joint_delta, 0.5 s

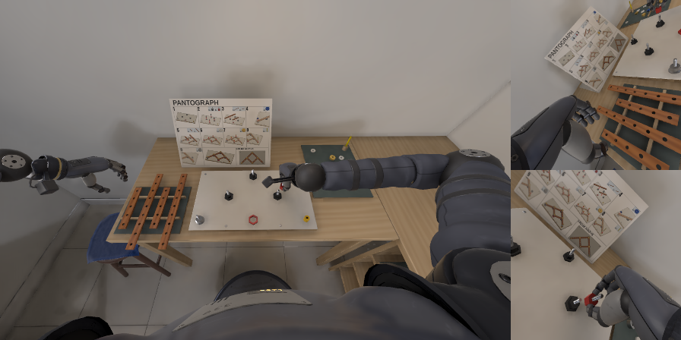R joints 68 53 -96 130 27 -77 87, 445 -166 100, 0 -1 -100, 100 0 0, 8, tips 15 31 124, 15 63 125, 6 45 62, -10 43 56, -22 42 51. L joints 69 81 -81 95 109 -47 -40, 502 413 153, -1 0 -100, -74 67 0, 42, tips 15 -18 124, 21 -75 125, 4 -75 125, -12 -76 122, -28 -78 109. Torso joints 737. Base. Head -9 53. Camera 124 -11 640, 60 -9 -80, -15 -99 0

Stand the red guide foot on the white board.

R486360463552460454473492t500509498i501491497m500500500r500500500l500500500 L500500500500500500500499t500500500i500499500m500500500r500500500l500500500 B500500500
